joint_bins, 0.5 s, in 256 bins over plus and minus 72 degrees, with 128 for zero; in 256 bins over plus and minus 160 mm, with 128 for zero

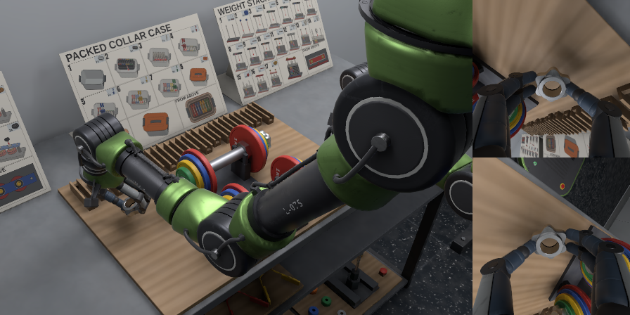R joints 7 0 107 -5 -96 -129, 450 -216 63, -19 46 -87, -50 72 49, 39, tips 0 -27 144, 12 29 146, -12 29 146. L joints 8 27 71 5 -73 -151, 650 235 65, -15 -41 -90, 83 44 -34, 39, tips 0 26 144, 12 -29 146, -12 -30 146. Torso joints 650. Base. Camera -108 629 870, 57 -53 -62, -66 -75 4

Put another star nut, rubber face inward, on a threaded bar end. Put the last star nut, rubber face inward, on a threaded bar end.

151 132 106 185 131 118 49 128 128 128 128 128 128 128 128 128 138 134 106 160 114 154 49 128 128 128 128 128 128 128 128 128 128 128 128 128
